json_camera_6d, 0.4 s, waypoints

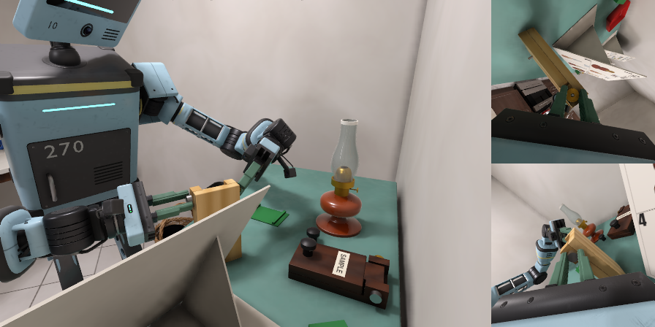R -128 78 580, 88 -19 43, 39 80 -46, 18. L -10 53 638, -50 63 -60, 28 -54 -80, 22. Base. Camera 1283, -1 -94 -33
{"right": {"position": [-0.128, 0.078, 0.580], "rotation": [0.259, -0.577, -0.774, 0.394, 0.795, -0.461], "gripper": 0.018}, "left": {"position": [-0.010, 0.053, 0.638], "rotation": [0.822, 0.562, -0.090, 0.279, -0.536, -0.797], "gripper": 0.022}, "base": [0.000, 0.000, 0.000]}

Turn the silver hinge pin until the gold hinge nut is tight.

{"right": {"position": [-0.128, 0.080, 0.581], "rotation": [0.237, -0.626, -0.743, 0.408, 0.758, -0.508], "gripper": 0.029}, "left": {"position": [-0.010, 0.053, 0.638], "rotation": [0.822, 0.563, -0.082, 0.290, -0.539, -0.791], "gripper": 0.000}, "base": [0.001, 0.000, 0.000]}
